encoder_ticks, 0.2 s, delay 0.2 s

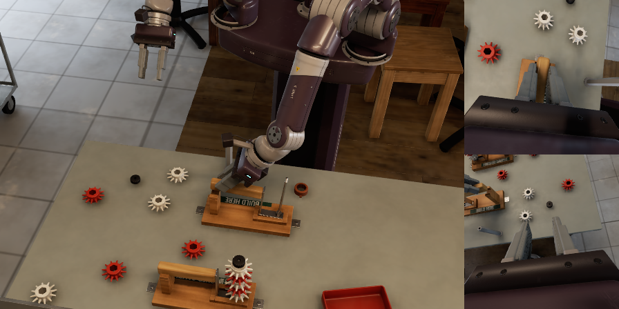R joints 45 -15 49 127 -82 -37 -151, 352 -289 1104, 67 18 -72, 26 -97 0, 36. L joints -10 34 45 71 -109 -36 -128, 505 -14 978, 15 -59 -79, -97 -25 0, 19. Torso joints 820. Base. Camera 1346 386 2001, -65 -29 -71, -42 91 1
2555,1876,2603,3489,1116,1627,332,36,1937,2431,2561,2855,813,1638,590,19,820,0,0,2048

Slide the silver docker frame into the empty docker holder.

2555,1876,2603,3488,1116,1627,333,36,1909,2474,2520,2849,753,1677,669,0,820,0,0,2048
